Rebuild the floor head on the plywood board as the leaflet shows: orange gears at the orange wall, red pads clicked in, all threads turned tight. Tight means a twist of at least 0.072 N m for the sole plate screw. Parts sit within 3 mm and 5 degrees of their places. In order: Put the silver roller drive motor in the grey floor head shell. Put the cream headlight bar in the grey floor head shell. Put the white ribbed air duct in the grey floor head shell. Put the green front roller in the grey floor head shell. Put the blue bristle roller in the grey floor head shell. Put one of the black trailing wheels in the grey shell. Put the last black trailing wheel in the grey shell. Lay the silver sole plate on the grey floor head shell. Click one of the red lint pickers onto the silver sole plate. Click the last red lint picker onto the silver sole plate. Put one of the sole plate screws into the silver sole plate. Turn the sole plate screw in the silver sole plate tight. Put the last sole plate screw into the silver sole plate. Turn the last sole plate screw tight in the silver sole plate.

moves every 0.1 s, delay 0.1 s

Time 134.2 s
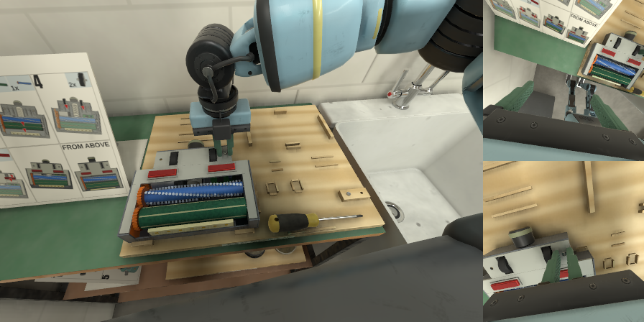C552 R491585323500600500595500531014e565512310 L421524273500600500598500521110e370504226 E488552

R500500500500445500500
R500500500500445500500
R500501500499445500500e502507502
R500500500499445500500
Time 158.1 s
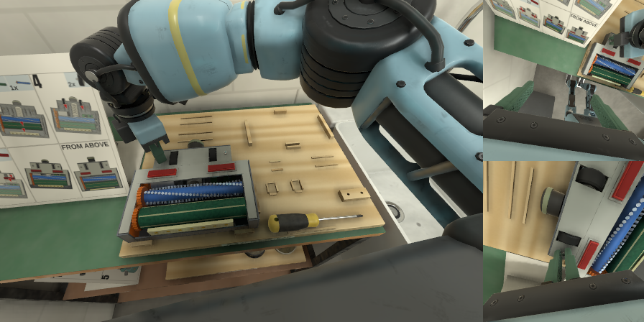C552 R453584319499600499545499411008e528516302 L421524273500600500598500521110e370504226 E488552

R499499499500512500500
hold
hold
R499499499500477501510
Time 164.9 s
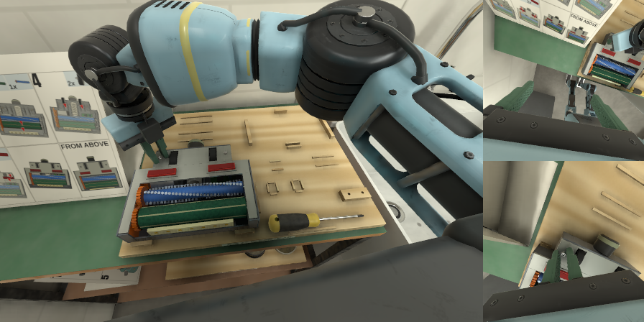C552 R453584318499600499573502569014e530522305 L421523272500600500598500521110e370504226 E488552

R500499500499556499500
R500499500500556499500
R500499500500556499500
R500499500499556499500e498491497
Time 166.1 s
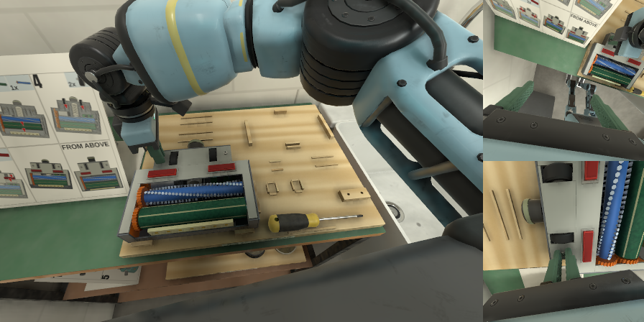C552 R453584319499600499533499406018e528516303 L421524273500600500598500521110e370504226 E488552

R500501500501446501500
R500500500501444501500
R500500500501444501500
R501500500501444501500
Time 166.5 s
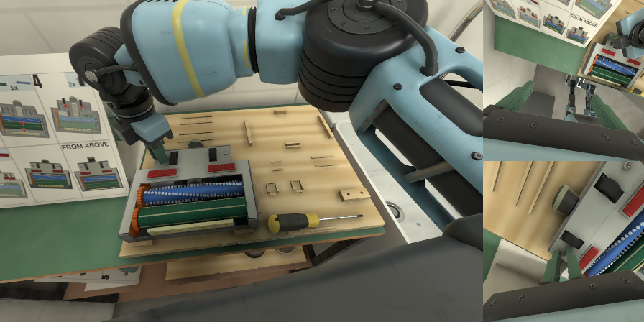C552 R453584319498600499590501457014e529520304 L421524273500600500598500521110e370504226 E488552

R500500500501444501500e501503501
R500500500501443500500
R500500500501443500500
R500500500500448501500
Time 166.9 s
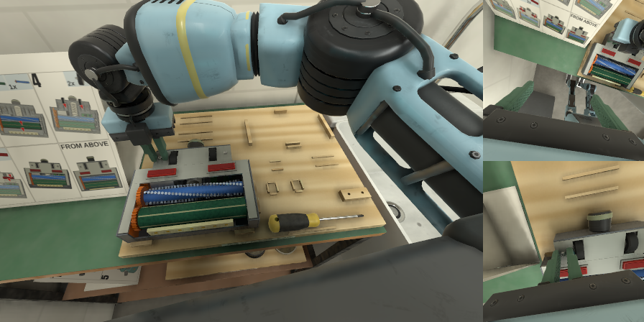C552 R453583318499600499592501538014e530521304 L421523272500600500598500521110e370504226 E488552

R500500501500467501500
R500500500500492500486
R500500499500521500500
R500500500500544499500
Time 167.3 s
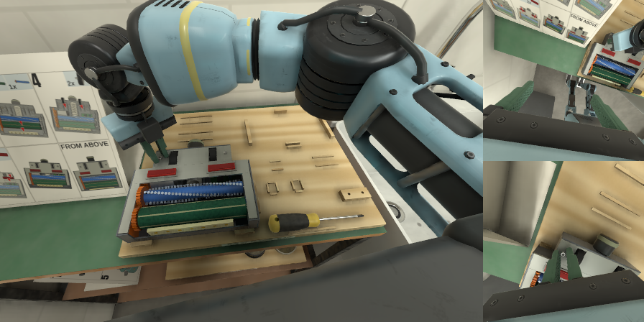C552 R453583318499600499574502567008e530522305 L421523272500600500598500521110e370504226 E488552

R500500500499555499500
R500500500499556499500
R500500500499556499500
R500500500499556499500
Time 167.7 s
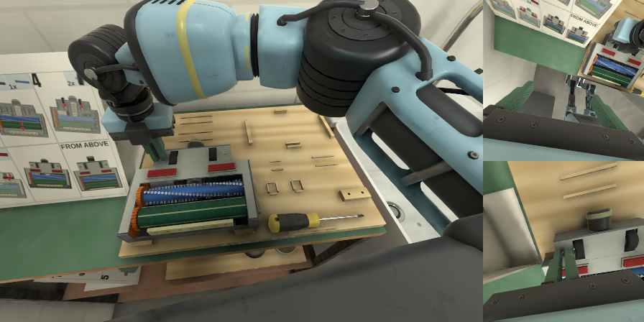C552 R453583319499600499600501494007e529520304 L421523272500600500598500521110e370504226 E488552

R500500500499557499500e498491497
R500500499500557499500
R500500499500556499500
R499500499499552499500
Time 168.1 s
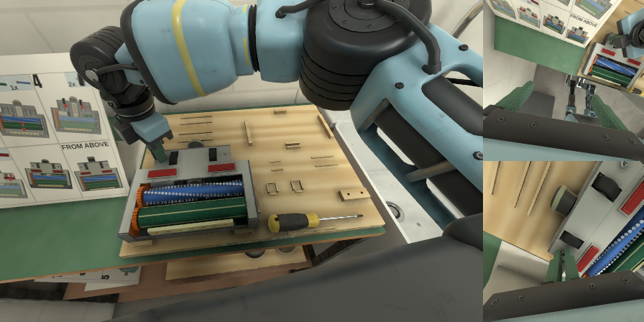C552 R453584319498600499562501422007e529517303 L421524273500600500598500521110e370504226 E488552

R499500500499533499500
R499500500499508500510
R500500500500479500506
R500500500500456501500
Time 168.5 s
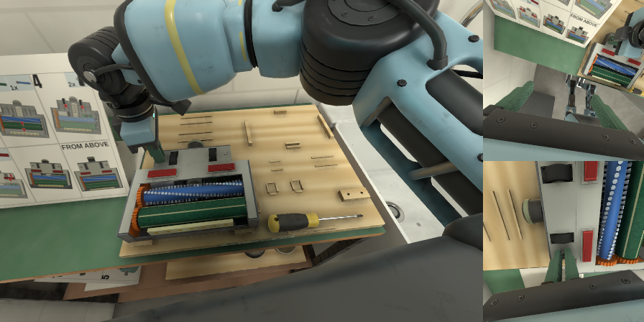C552 R453584319499600499533500405016e528516303 L421524273500600500598500521110e370504226 E488552

R500500501500445501500
R500500500500443501500
R500501500501443501500
R501500500501444501500
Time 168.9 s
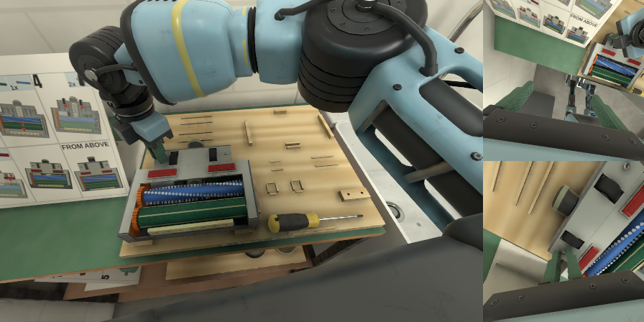C552 R453584318499600498590500457013e529520304 L421524273500600500598500521110e370504226 E488552

R500500500501444501500
R500500500501444501500
R500500500501444501500e501503501
R500500500501448501500
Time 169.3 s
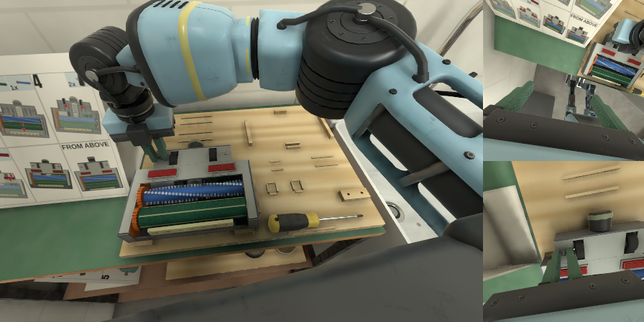C552 R453584318499600499592502538013e530522305 L421524273500600500598500521110e370504226 E488552

R500500500500467500500
R500500500500492500487
R500500500500522500500
R500500501500544499500
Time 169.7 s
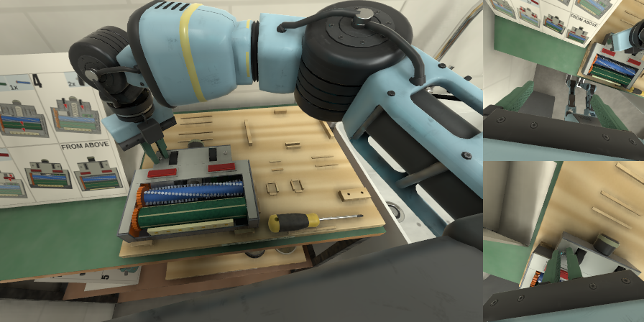C552 R453584318499600499575502567009e530523305 L421524273500600500598500521110e370504226 E488552

R500500500499554499500
R500500500499556499500
R500500500499556499500
R500500500500556499500
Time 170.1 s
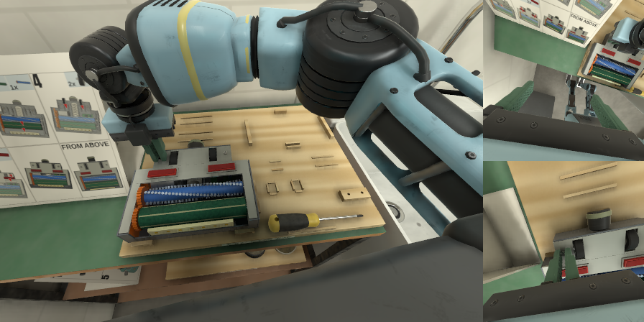C552 R453584319499600498600501494008e529521304 L421524273500600500598500521110e370504226 E488552

R500500500500556499500e498491497
R500500500499557499500
R500500500499557499500
R500500500499552499500
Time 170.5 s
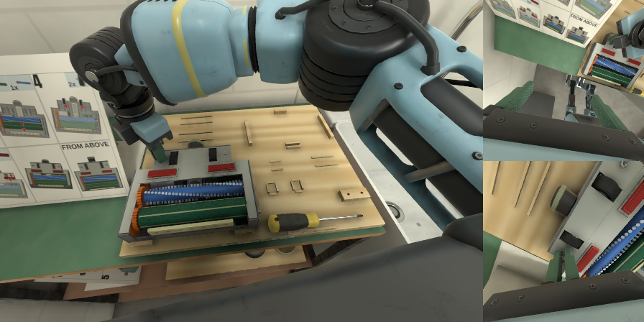C552 R453584319498600499562500421008e529517303 L421524273500600500598500521110e370504226 E488552

R500500500499532499500
hold
R500500500500502500500
hold
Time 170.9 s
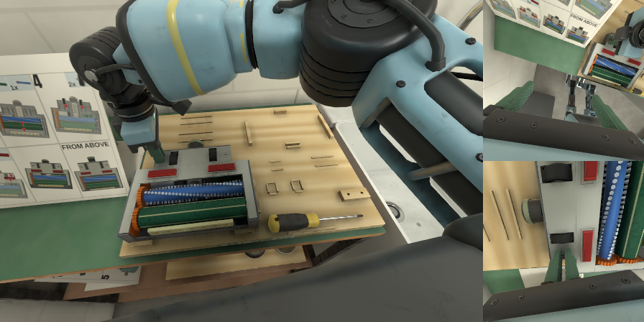C552 R453584319499600499527499404008e528516302 L421524273500600500598500521110e370504226 E488552

hold
R500500500500477500510
R500500500500454501506
R500500500501445501500
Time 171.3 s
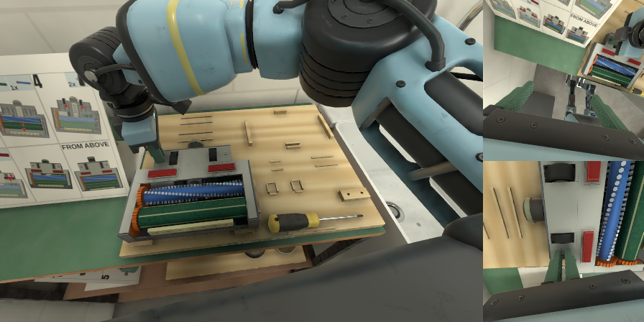C552 R453584319499600499548499412016e529518303 L421524273500600500598500521110e370504226 E488552

R500500500501444501500
R500500500501443501500e501505502
R500500500501443501500
R500500500501444501500
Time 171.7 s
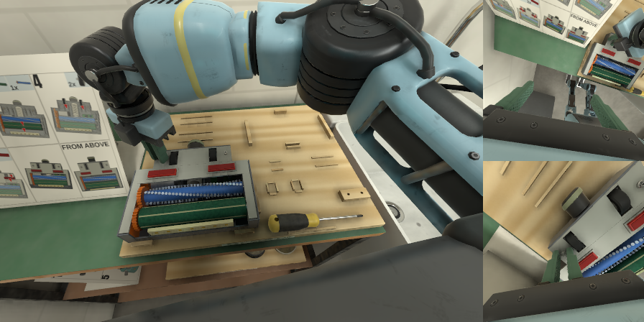C552 R453584319499600499597501477014e530520304 L421524273500600500598500521110e370504226 E488552

R500501500500444501500
R500500500501444501500
R500500500501448501500
R500500500500467500500
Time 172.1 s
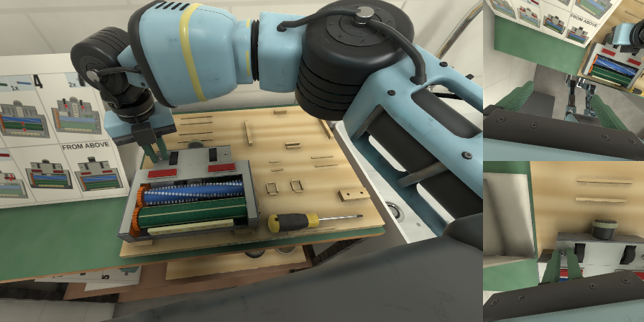C552 R453584318498600499583502556014e530523305 L421524273500600500598500521110e370504226 E488552

R501500501500491500486
R500500500500521500500
R500500500500544499500
R500500500499555499500e498491497
